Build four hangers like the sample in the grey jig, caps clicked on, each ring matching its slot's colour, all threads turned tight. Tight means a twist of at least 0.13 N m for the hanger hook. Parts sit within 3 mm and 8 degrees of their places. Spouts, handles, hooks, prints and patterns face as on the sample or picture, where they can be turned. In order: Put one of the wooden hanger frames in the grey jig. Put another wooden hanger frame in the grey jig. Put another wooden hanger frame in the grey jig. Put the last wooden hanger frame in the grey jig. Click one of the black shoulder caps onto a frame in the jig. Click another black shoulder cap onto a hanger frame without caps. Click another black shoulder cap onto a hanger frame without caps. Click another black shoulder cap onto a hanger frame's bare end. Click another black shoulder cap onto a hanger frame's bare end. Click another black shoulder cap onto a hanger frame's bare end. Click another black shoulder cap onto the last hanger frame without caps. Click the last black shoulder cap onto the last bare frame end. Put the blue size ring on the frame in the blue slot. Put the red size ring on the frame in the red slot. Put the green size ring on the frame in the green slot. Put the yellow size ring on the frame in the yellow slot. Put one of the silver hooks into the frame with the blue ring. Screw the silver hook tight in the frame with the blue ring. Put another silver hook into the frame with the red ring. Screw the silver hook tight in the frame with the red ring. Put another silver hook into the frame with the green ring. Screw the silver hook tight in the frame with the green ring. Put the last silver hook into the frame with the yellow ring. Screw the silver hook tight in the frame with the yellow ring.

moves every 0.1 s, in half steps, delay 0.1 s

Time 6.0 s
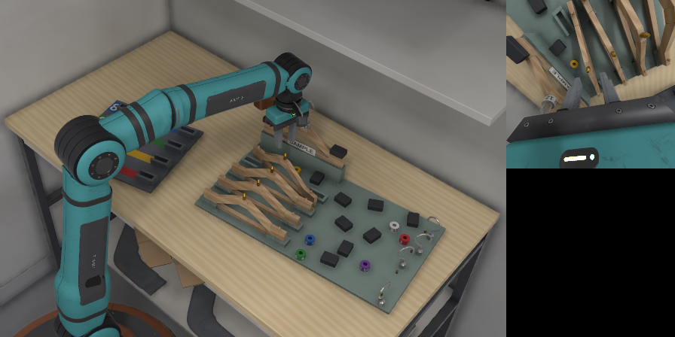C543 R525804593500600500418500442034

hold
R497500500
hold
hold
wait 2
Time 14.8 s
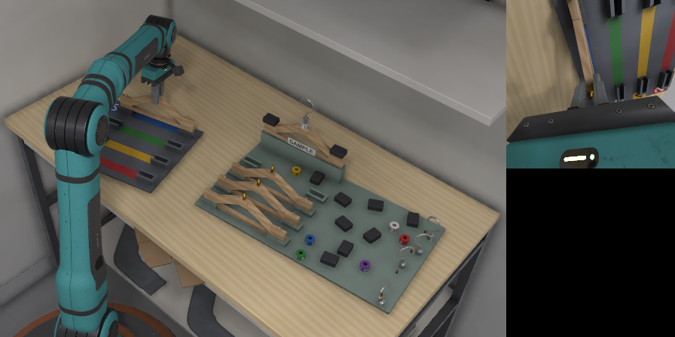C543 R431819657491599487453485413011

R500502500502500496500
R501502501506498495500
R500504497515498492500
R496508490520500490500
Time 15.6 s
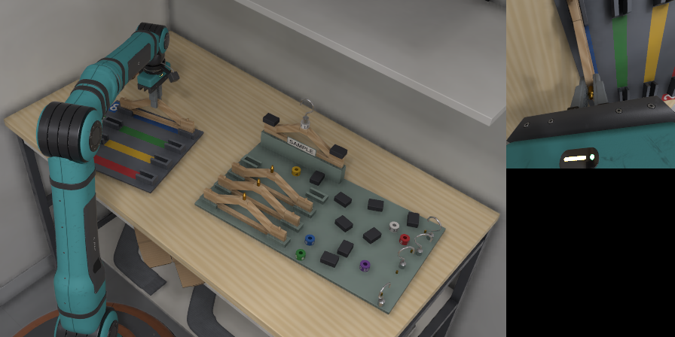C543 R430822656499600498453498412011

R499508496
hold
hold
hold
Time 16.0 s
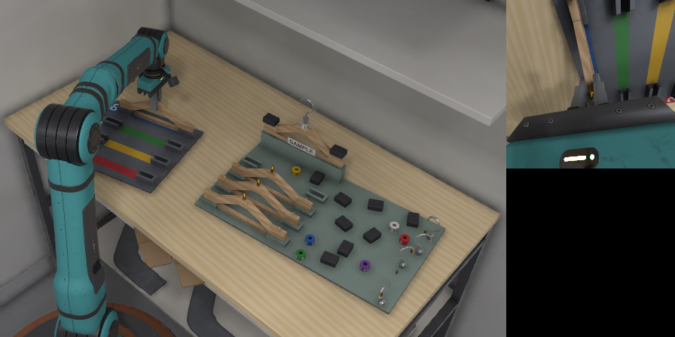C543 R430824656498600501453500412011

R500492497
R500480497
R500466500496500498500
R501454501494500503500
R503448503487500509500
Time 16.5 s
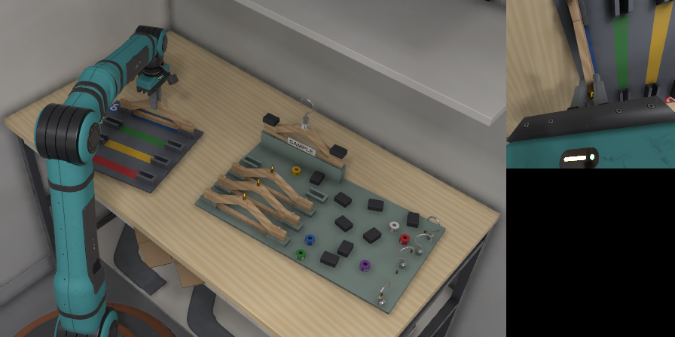C543 R430822656500600500453500412011

R504448507482500513500
R504456507480500513500
R503468506485500511500
R501480501490500507500
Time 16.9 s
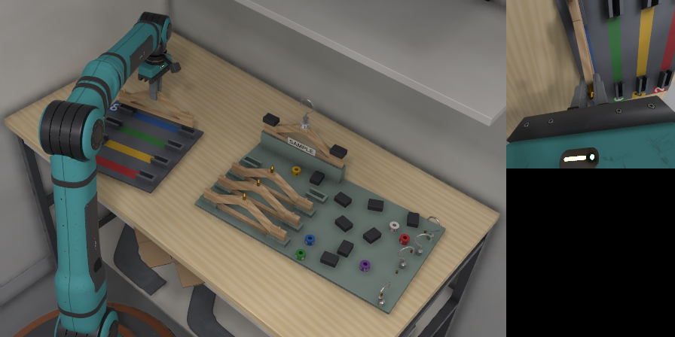C543 R430814657494599492453490412011

R501488499
hold
hold
hold
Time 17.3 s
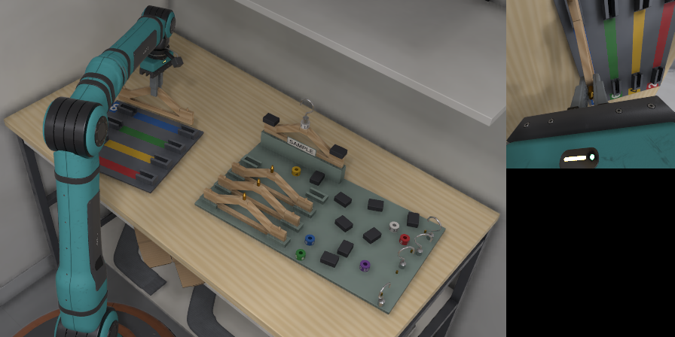C543 R431812657491599487453485413011

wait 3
R500504497
R500514497
R502522496
R503526497
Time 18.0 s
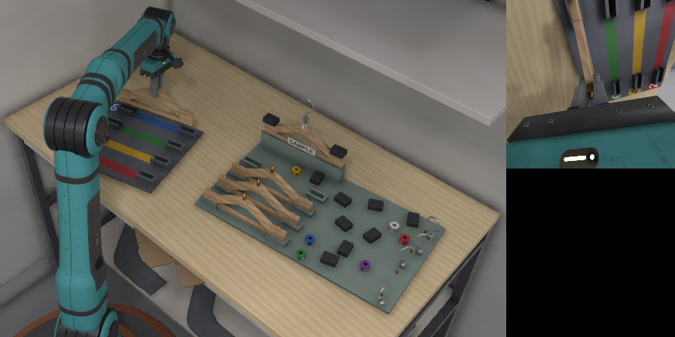C543 R431813657491599487453485413011

R503526497
R503524497
R500518497
R502512496
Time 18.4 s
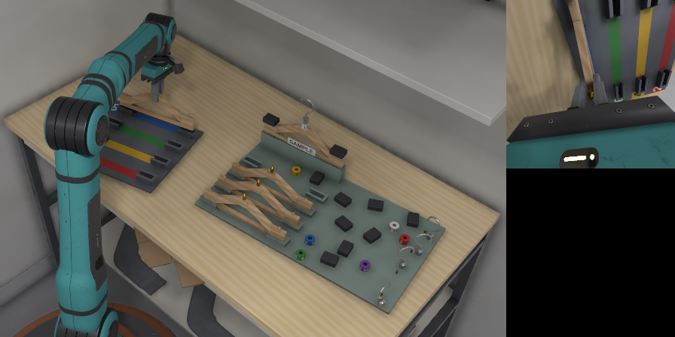C543 R431818657491599487453484413011

hold
R503502497499500499500
R503500497499500496500
R501502499
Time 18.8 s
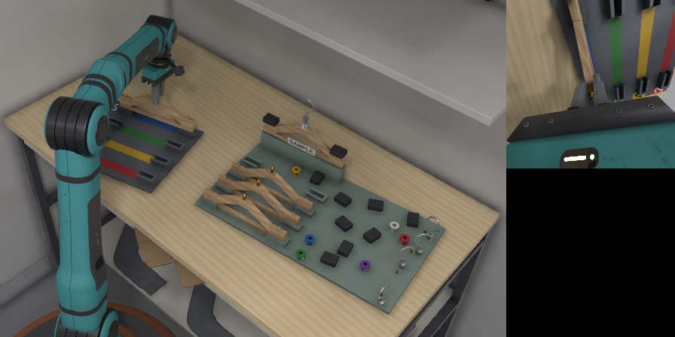C543 R431819657491599487454484413011

R501502499502500493500
R501504501503500492500
R499508496512500486500
R496514490519500483500
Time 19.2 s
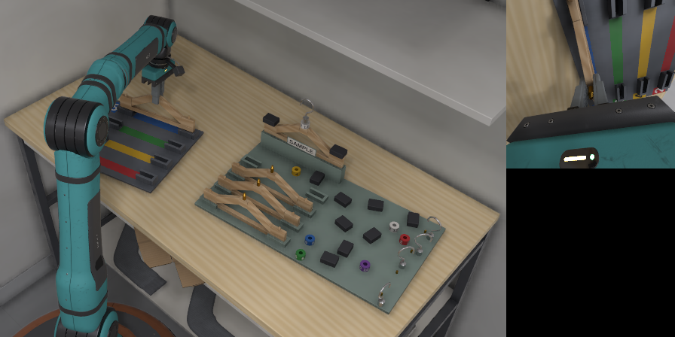C543 R431819657492599489453486413011

R494516487522500485500
R496516487519500491500
R498516491
R500514494
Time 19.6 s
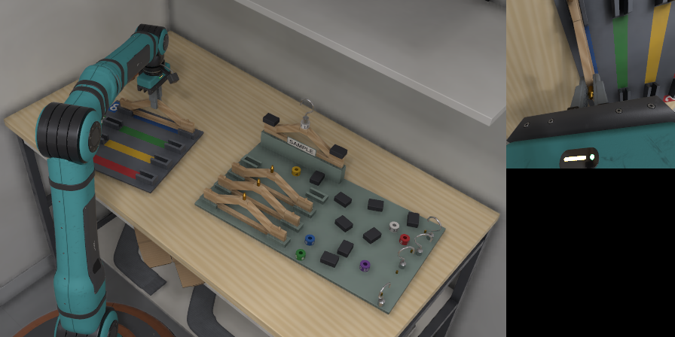C543 R430823656499600499453499412011

hold
hold
R500502497
hold
hold
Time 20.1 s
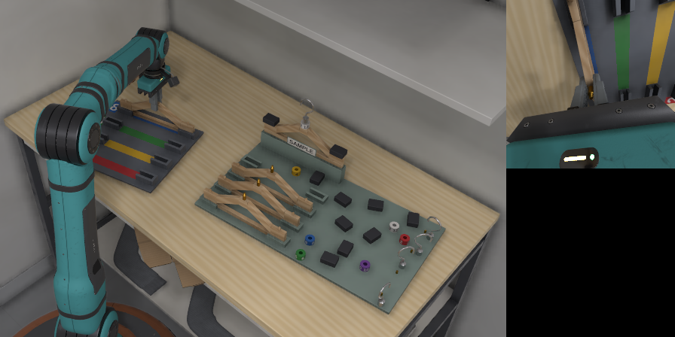C543 R430824655499600501453500412011

R500490497
R500478497
R500464500496500498500
R501454501494500503500
R503450503487500509500
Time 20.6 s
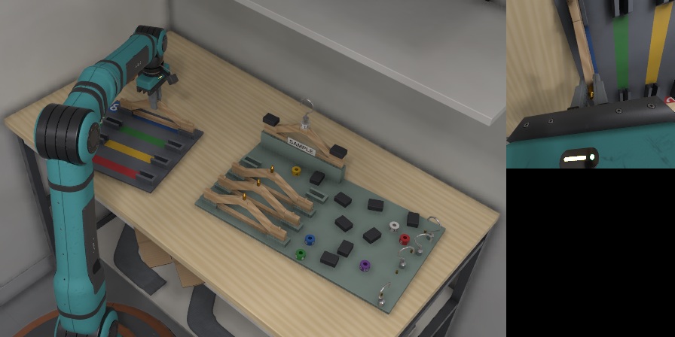C543 R430821656500600500453500412011

R504450507482500513500
R504456507481500515500
R504466504485500511500
R503478500490500507500
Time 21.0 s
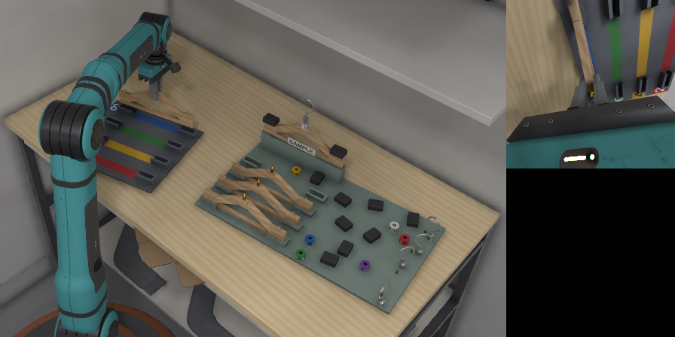C543 R431814657494599492453490412011

R501488499
hold
hold
hold
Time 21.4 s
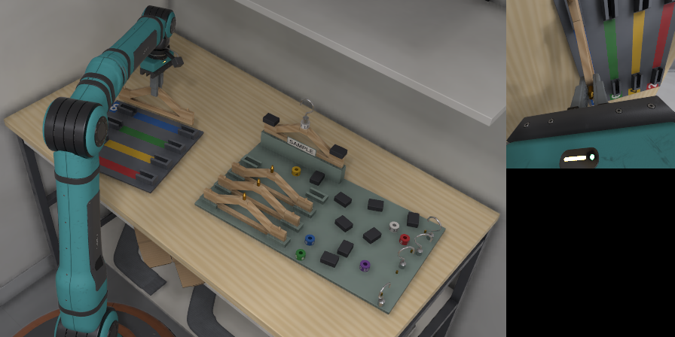C543 R431812657491599487453485413011

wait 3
R500504497
R500512497
R500522497
R501528499
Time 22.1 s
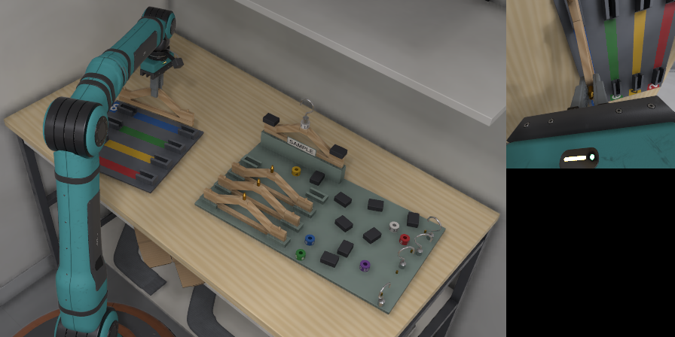C543 R431813657491599487453485413011

R501528499
R500524497
R500516497
R502510496
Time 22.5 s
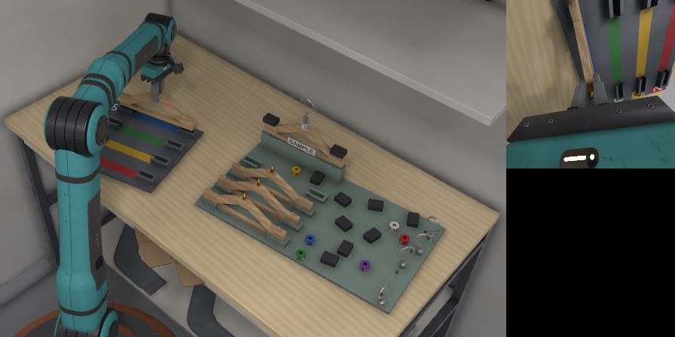C543 R431818657491599487453485413011

hold
R504502496499500499500
R503502497
R500502500499500496500
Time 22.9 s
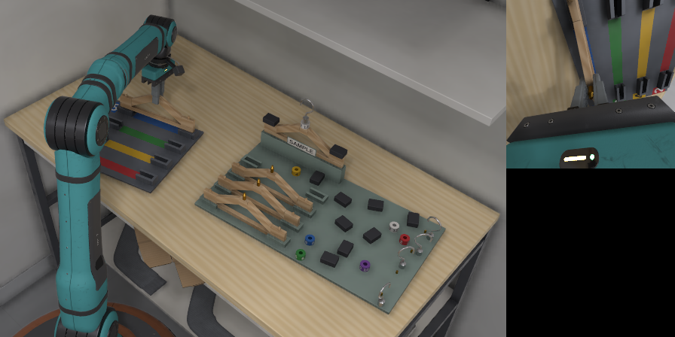C543 R431819657491599487453485413011

R500502500500500494500
R501504501505500493500
R499508496513500488500
R496510490519500485500
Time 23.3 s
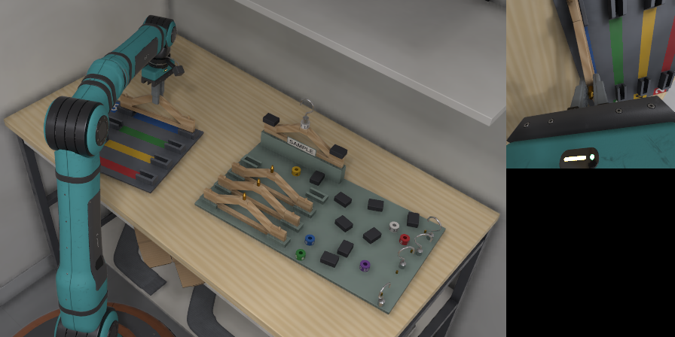C543 R431820657493599488453486413011

R494512487523500487500
R495516488519500491500
R498516491
R499514493
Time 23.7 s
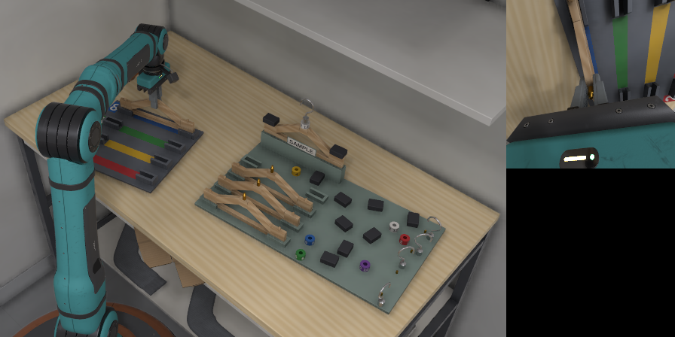C543 R430823656500600499453499412011

hold
R500504497
hold
hold
R500502497499500496519
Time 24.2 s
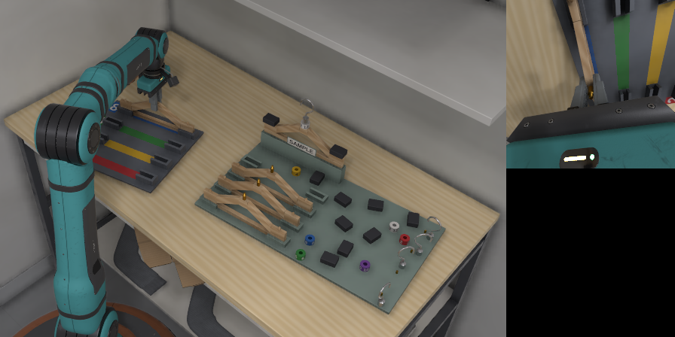C543 R430824656499600501452500412011

hold
R500500497
hold
hold
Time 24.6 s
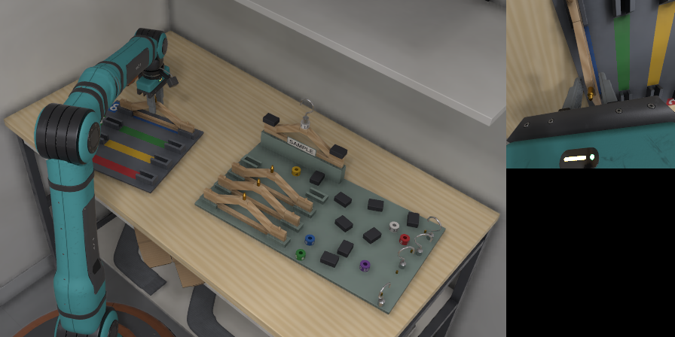C543 R430825655501600500452500412030

hold
R501482499
R503464497
R506442492
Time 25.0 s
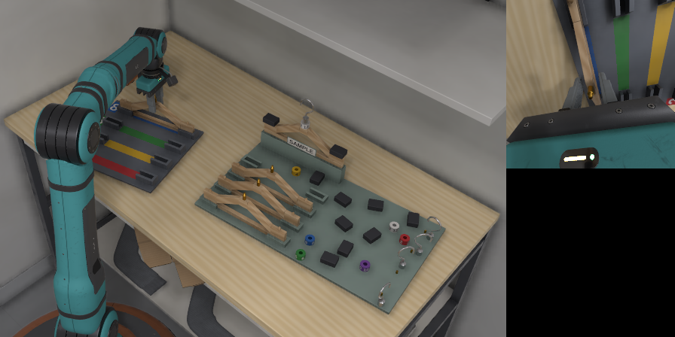C543 R430823656501600500453501412030

R516430482
R544434460500502500500
R574444436500504500504
R596460415501506501500
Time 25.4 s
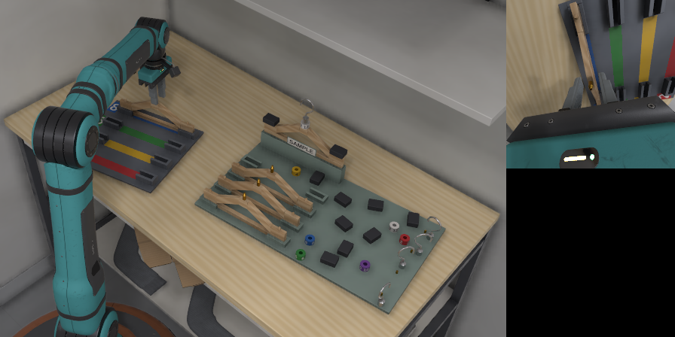C543 R434813652501600500452501412030

R606474406500506500500
R611486402500506500500
R612492401500506500500
R612496401
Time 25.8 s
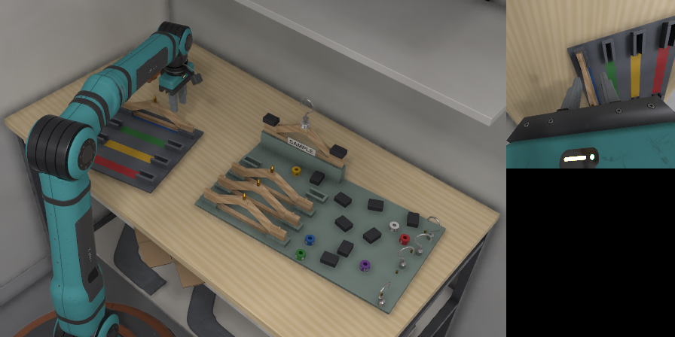C543 R451809637500600501449501414034

R612496401500506500500
R612498401
R614498399499506499500
R614498399
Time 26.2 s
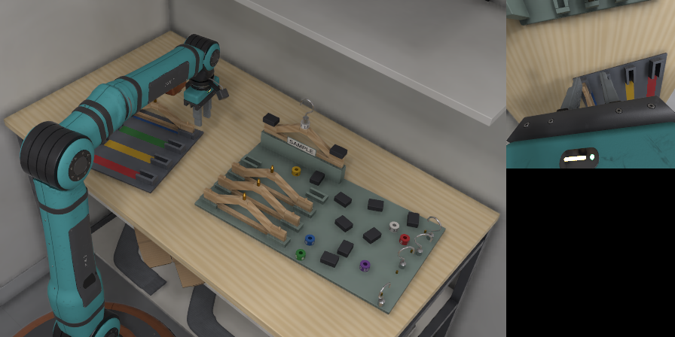C543 R470809621499600501447501415034

R615500401499506499500
R614500402
R614500402499506499500
R612498401
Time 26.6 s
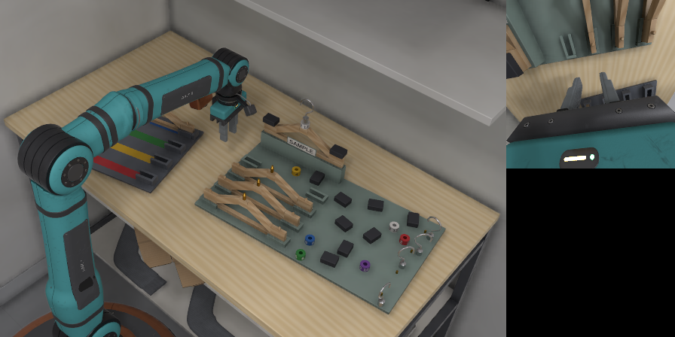C543 R488809605499600501444500417034

R612498401499506499500
R609498403
R603498409499504499500
R583500427499504499500
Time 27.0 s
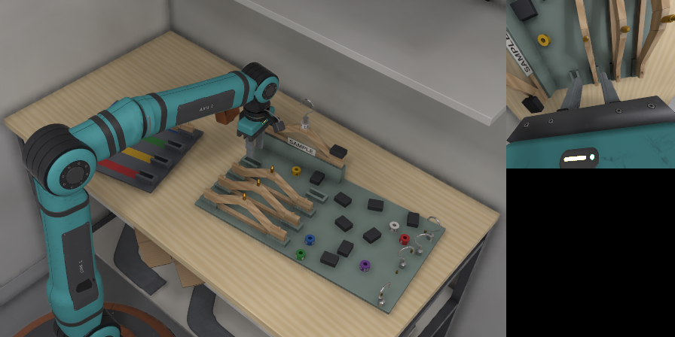C543 R506809589499600501442500418034

R559500446
R534498469
hold
hold
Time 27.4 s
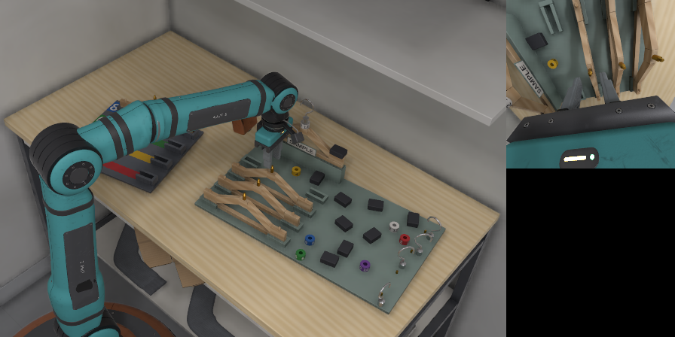C543 R516809580500600500441500419034

hold
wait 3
R496498501
hold
hold
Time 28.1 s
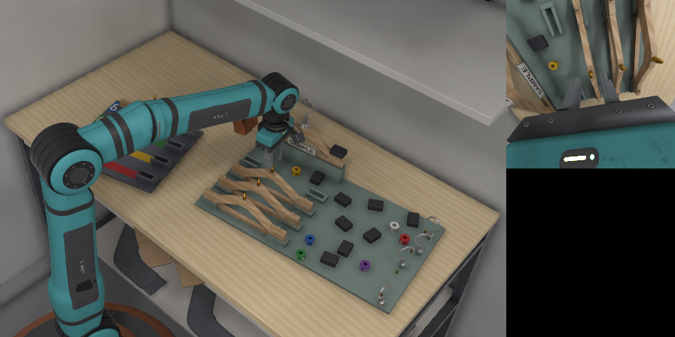C543 R516809580500600500441500419034

hold
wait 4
R496506498
R496518498
R497536500
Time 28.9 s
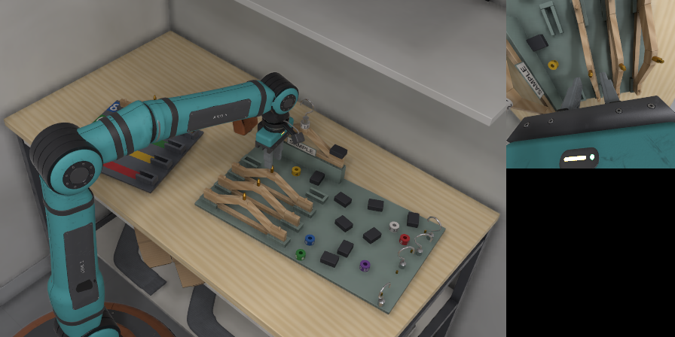C543 R516810580500600500441500419034

R497550500
R497560500
R497562500
R497552500
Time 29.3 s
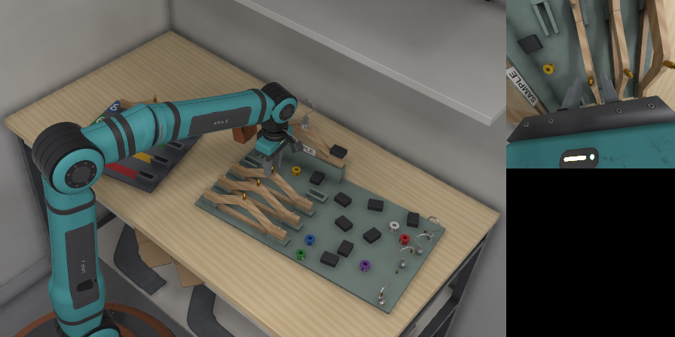C543 R516818580500600500441500419034

R497540500
R497522500
hold
hold
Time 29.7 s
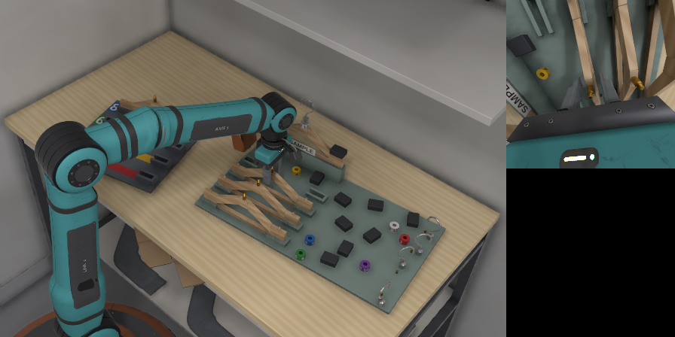C543 R516825581500600500441500419034

hold
R499498499500500500466
hold
hold
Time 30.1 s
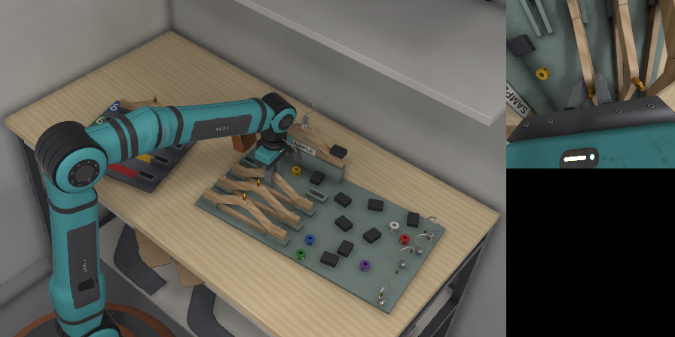C543 R516825580500600500441500419011

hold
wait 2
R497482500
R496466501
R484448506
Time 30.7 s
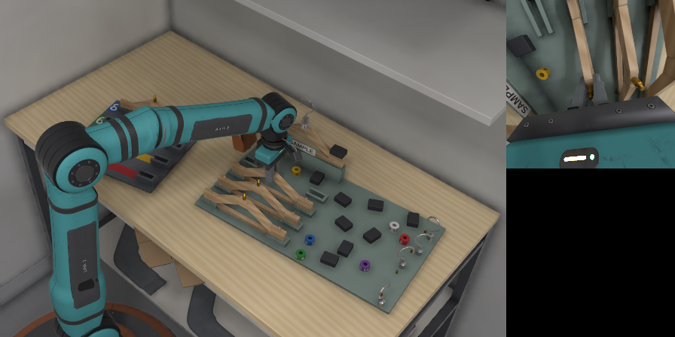C543 R516824581500600500441500419011

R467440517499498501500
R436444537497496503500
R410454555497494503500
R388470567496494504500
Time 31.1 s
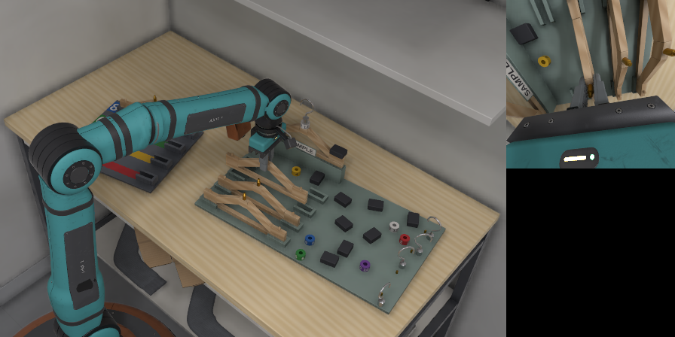C543 R510816584499600499442499419012

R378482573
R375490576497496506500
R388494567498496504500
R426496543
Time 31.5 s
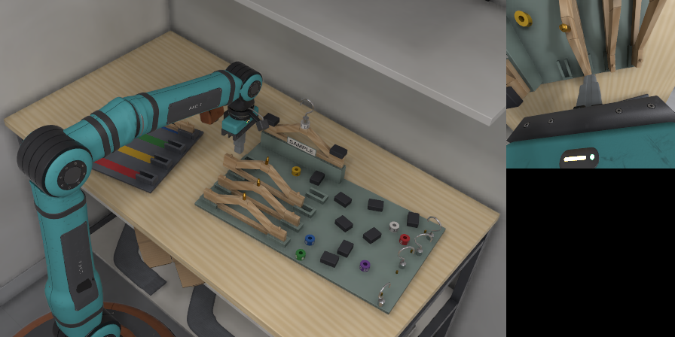C543 R491813596498600497444496417000

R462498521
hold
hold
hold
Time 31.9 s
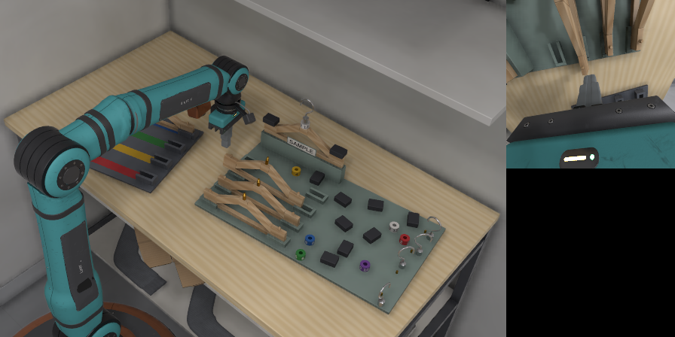C543 R484813601497600496445495417000

R506490495
R516482491500500503500
R541478479498502504500
R564478469497504508536
R587482459495504510500
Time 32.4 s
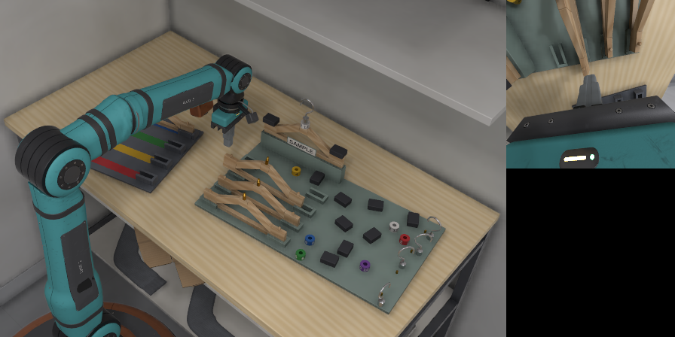C543 R487811599495600496445494417000

R603486453497504511500
R604492451497504511500
R596494454497504508500
R575496464497502506500
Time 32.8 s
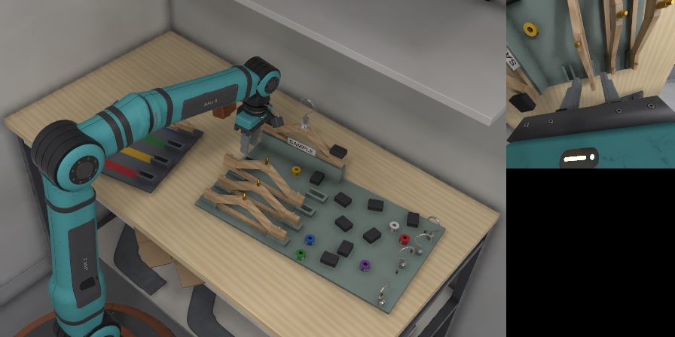C543 R502808592489599495443489418036

R551496473
R528496486499500501500
hold
hold
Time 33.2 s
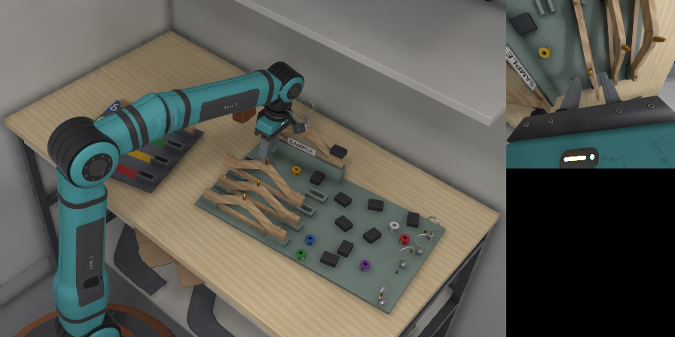C543 R513808587486599494443487419036

R499498499
hold
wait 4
R496510496
R496528493500502497500
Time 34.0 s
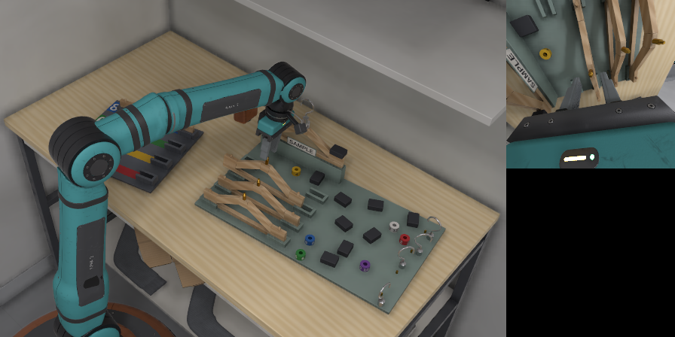C543 R513808587486599493443486419036

R492550491
R490566492
R489564494
R490554495
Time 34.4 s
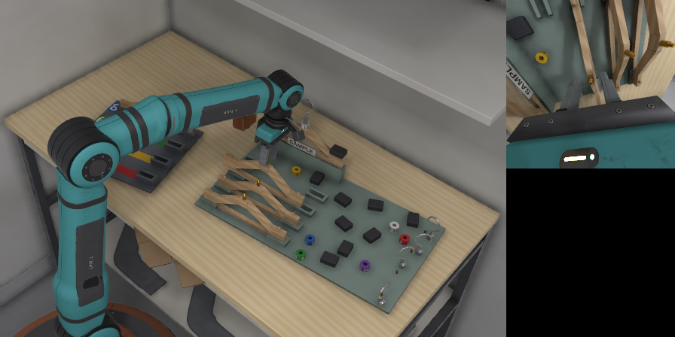C543 R513815586487599493442487419036

R493534495
R494516497500500500500
hold
hold
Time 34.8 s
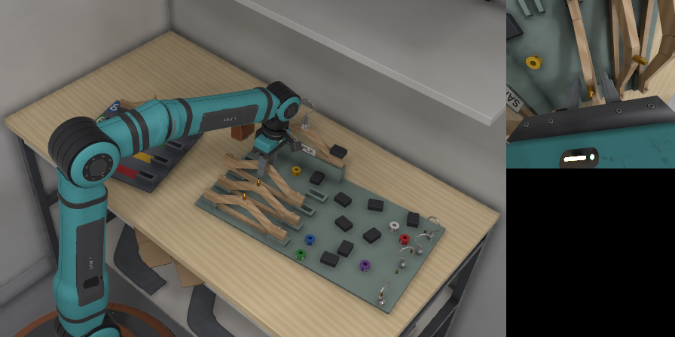C543 R512823586487599493442487419036

R497496500500500500464
hold
hold
hold
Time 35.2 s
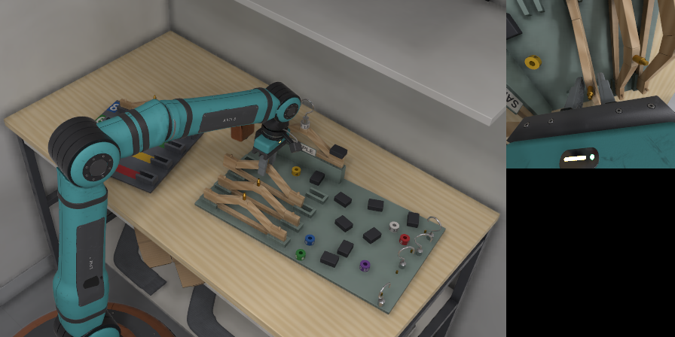C543 R512823586487599493442487419015

hold
hold
R499484499
R497470500
R491458502
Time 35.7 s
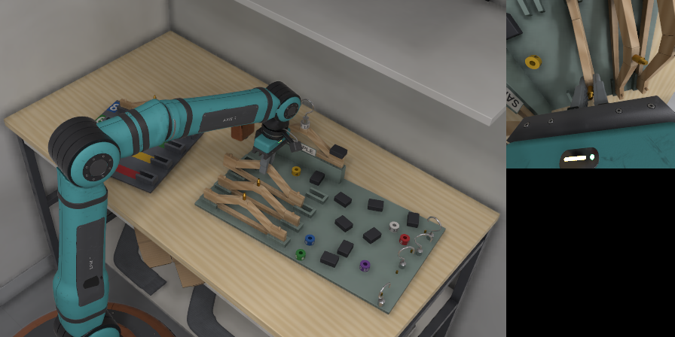C543 R512822586487599493442487419011

R481456509
R456460523499498499500
R429468540499496499500
R402478556499494499500
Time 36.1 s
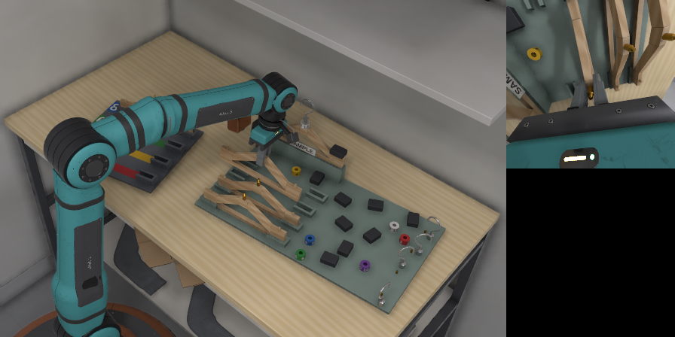C543 R508815588487599493443487419011

R386486565
R381490571500494500500
R376494572
R376496572499494501500
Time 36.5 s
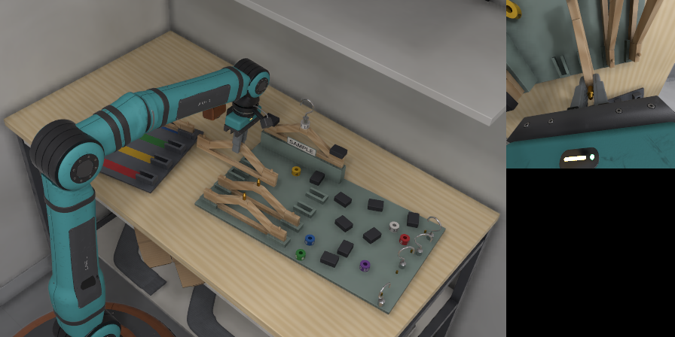C543 R490813599488599492445487418011

R375498573
R375496573499496501500
R375496573500496500500
R376496572500494500500
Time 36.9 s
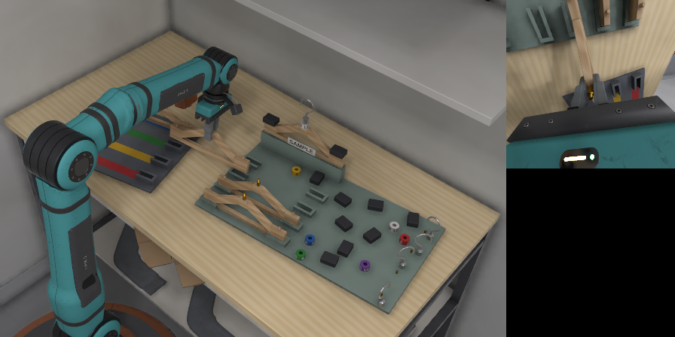C543 R470813611489599490447485416011

R376498572500494500500
R376498572
R376498572500496500500
R376498572500496500500
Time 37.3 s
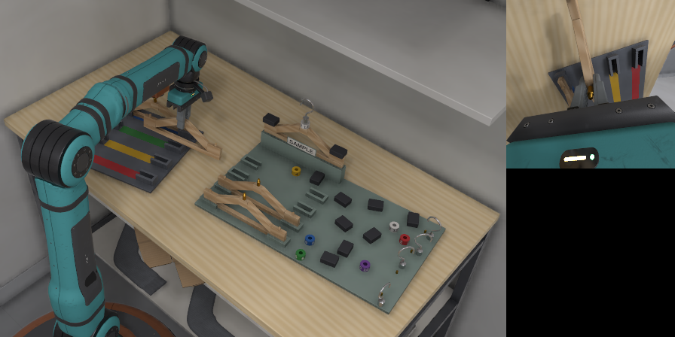C543 R450813623490599489449485415011

R379502572499494499500
R382508569
R391514564499496501500
R416516550499496501500
